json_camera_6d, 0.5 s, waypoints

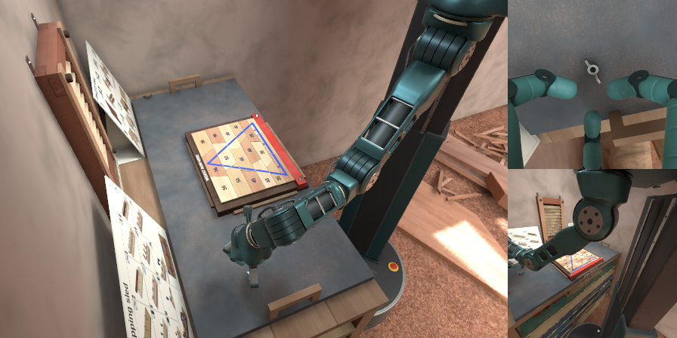R -6 250 838, -1 69 72, 91 30 -28, 34, tips 0 -26 137, 21 12 136, -22 13 137. Base. Camera 872, 1 -69 -72
{"arm": {"position": [-0.006, 0.250, 0.838], "rotation": [0.410, -0.660, 0.630, 0.912, 0.301, -0.279], "gripper": 0.034, "thumb": [0.000, -0.026, 0.137], "index": [0.021, 0.012, 0.136], "middle": [-0.022, 0.013, 0.137]}, "base": [0.000, 0.000, 0.000]}

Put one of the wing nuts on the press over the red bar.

{"arm": {"position": [-0.006, 0.303, 0.892], "rotation": [0.411, -0.659, 0.630, 0.912, 0.301, -0.279], "gripper": 0.034, "thumb": [0.000, -0.026, 0.137], "index": [0.021, 0.012, 0.136], "middle": [-0.021, 0.013, 0.137]}, "base": [0.000, 0.000, 0.000]}
